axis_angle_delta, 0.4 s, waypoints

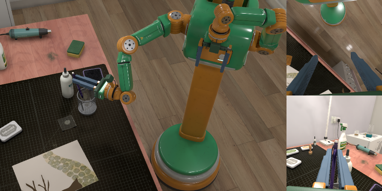R 339 -508 198, -11 -99 -1, -99 11 -1, 12. L 279 -6 393, 0 0 -100, 0 100 0, 80. Camera 1323 -13 1371, -64 -14 -76, -28 96 6

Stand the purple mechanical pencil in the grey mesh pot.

right position: 0.1 1.7 -6.2; rotation: 0.96 -0.03 0.28 0.6; gripper: 0.0
left position: 0.0 0.0 0.0; rotation: -0.81 -0.58 0.00 0.1
